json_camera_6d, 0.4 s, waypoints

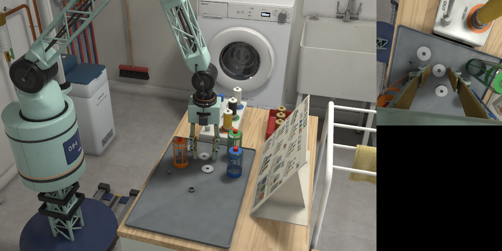R 65 109 1648, 2 83 55, 99 6 -12, 62. Base. Camera 1035, -2 -83 -55
{"arm": {"position": [0.065, 0.109, 1.648], "rotation": [0.128, -0.552, 0.824, 0.992, 0.056, -0.116], "gripper": 0.062}, "base": [0.000, 0.000, 0.000]}

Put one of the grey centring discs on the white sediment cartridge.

{"arm": {"position": [0.065, 0.108, 1.648], "rotation": [0.128, -0.552, 0.824, 0.992, 0.055, -0.117], "gripper": 0.036}, "base": [0.000, -0.001, 0.000]}
